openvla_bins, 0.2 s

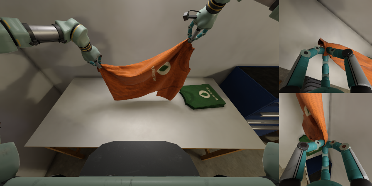R 281 -296 519, -5 24 97, 50 -83 23, 1, tips 0 -12 145, 3 4 142, -7 3 143. L -271 -187 628, -1 29 96, 46 -85 26, 2, tips 0 10 144, 7 -5 143, -8 -5 143. Base. Head 0 48. Camera 1545, 0 -67 -75

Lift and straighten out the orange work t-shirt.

126 121 131 132 128 127 19 128 128 128 128 128 128 128 128 128 115 106 115 133 128 130 19 128 128 128 128 128 128 128 128 128 128 128 128 128 128
